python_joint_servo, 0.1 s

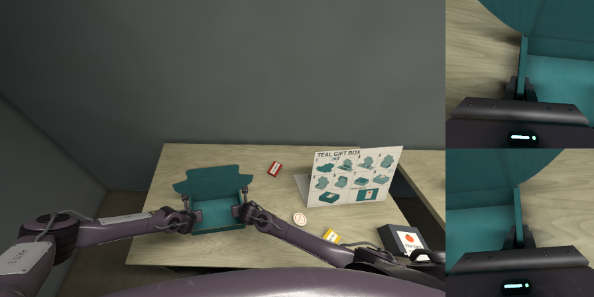R joints 7 29 -56 82 2 -46 59, 435 -131 26, 46 1 -89, 2 -100 -1, 15. L joints 44 28 -105 79 -14 -47 115, 430 106 20, 44 1 -90, 2 -100 0, 16. Torso joints 934. Base. Camera 126 -8 861, 64 -7 -77, -11 -99 0
right.servo_j([0.128, 0.506, -0.980, 1.428, 0.035, -0.809, 1.022])
right.gripper.move(0.015)
left.servo_j([0.761, 0.496, -1.837, 1.373, -0.248, -0.814, 2.010])
left.gripper.move(0.016)
torso.move(0.934)
base.move(0.000, 0.000, 0.000)

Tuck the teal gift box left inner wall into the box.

right.servo_j([0.094, 0.595, -0.944, 1.639, 0.002, -0.926, 1.049])
right.gripper.move(0.024)
left.servo_j([0.756, 0.479, -1.873, 1.339, -0.183, -0.806, 1.993])
left.gripper.move(0.024)
torso.move(0.933)
